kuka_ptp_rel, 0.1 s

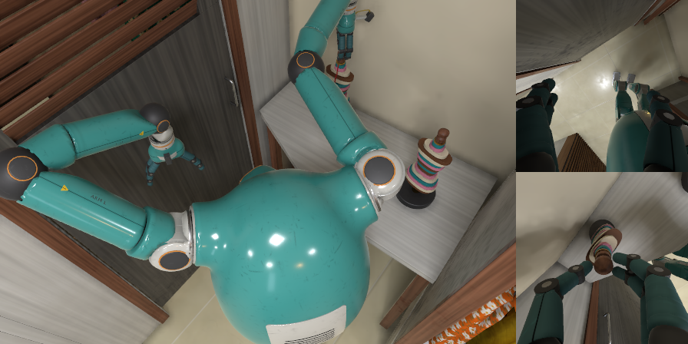R joints 115 5 100 63 -96 -105 143, 553 -345 321, 0 0 -100, -99 16 0, 28, tips 0 -22 145, 12 23 146, -12 22 147. L joints -6 140 33 137 -53 66 -29, 267 245 277, 6 8 -100, 6 -100 -8, 126, tips 0 75 145, 12 -74 147, -12 -74 147. Torso joints 484. Base. Camera -373 57 1113, 56 -4 -82, -22 -97 -10

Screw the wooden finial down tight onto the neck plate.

R: PTP_REL {A1 -0.20, A2 -0.16, A3 -0.18, A4 0.27, A5 0.27, A6 -0.10, A7 -11.52}
R: GRIP(31.9)
